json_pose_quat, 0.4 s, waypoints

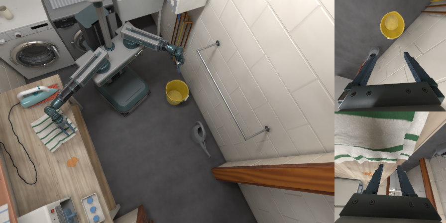R 286 -703 899, 63 -9 -78, 14 99 0, 40. L 485 365 853, 22 10 -97, -41 91 0, 80. Camera 889 -516 2547, -11 27 -96, 72 69 11
{"right": {"position": [0.286, -0.703, 0.899], "rotation": [0.334, 0.068, 0.940, -0.023], "gripper": 0.040}, "left": {"position": [0.485, 0.365, 0.853], "rotation": [0.120, -0.206, 0.971, 0.025], "gripper": 0.080}}

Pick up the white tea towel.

{"right": {"position": [0.291, -0.720, 0.899], "rotation": [0.334, 0.068, 0.940, -0.024]}}
